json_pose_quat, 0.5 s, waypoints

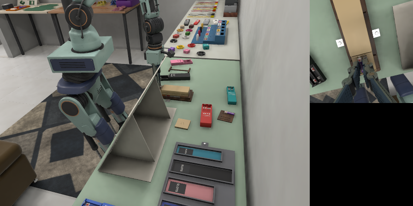R 346 -3 56, 1 0 -100, -17 -99 0, 8. Base. Camera 472 -951 588, -13 82 -56, 99 11 -6
{"arm": {"position": [0.346, -0.003, 0.056], "rotation": [0.000, 0.996, -0.085, 0.003], "gripper": 0.008}, "base": [0.000, 0.000, 0.000]}

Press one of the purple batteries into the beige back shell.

{"arm": {"rotation": [0.000, 0.996, -0.089, 0.001], "gripper": 0.014}}
